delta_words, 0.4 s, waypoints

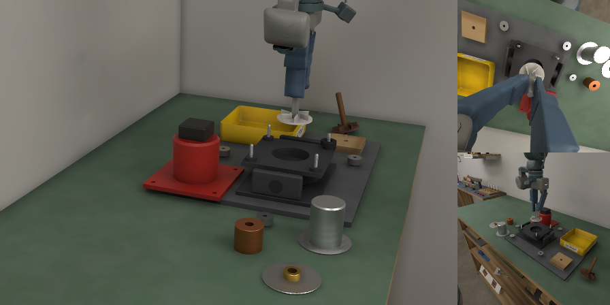R 123 312 1112, 0 100 0, -32 0 -95, 10. Camera 488, 1 36 93, 100 -4 0

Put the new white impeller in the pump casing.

R left 4 down 47 near 3 tipaway 0 close 10
